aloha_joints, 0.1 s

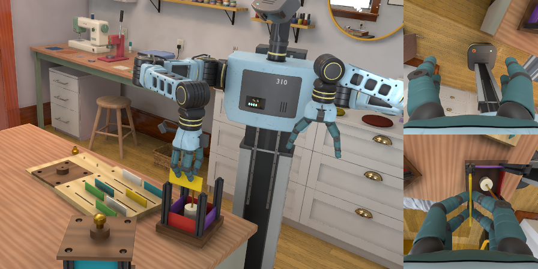R joints 98 31 -92 81 -84 93 59, 537 -143 200, 0 -1 -100, -99 17 0, 0, tips 19 -7 130, 19 6 131, -19 6 130, -19 -7 130. L joints 101 53 -76 122 -72 105 -18, 370 170 277, 0 0 -100, 0 -100 0, 112, tips 19 66 131, 19 -66 131, -19 -66 131, -19 66 131. Torso joints 721. Base. Camera 1513 147 712, -90 -24 -36, -28 96 8
[1.761, 0.925, -1.332, 2.132, -1.259, 1.835, -0.309, 1.00, 0.019, 0.066, 0.131, 0.019, -0.066, 0.131, -0.019, -0.066, 0.131, -0.019, 0.066, 0.131, 1.708, 0.550, -1.607, 1.416, -1.468, 1.628, 1.034, 0.00, 0.019, -0.007, 0.130, 0.019, 0.006, 0.131, -0.019, 0.006, 0.130, -0.019, -0.007, 0.130, 0.721, 0.000, 0.000, 0.000]

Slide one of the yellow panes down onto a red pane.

[1.761, 0.925, -1.332, 2.132, -1.259, 1.835, -0.309, 1.00, 0.019, 0.066, 0.131, 0.019, -0.066, 0.131, -0.019, -0.066, 0.131, -0.019, 0.066, 0.131, 1.683, 0.553, -1.618, 1.425, -1.485, 1.600, 1.037, 0.00, 0.019, 0.011, 0.119, 0.019, -0.023, 0.111, -0.019, -0.022, 0.112, -0.019, 0.020, 0.112, 0.721, 0.000, 0.000, 0.000]
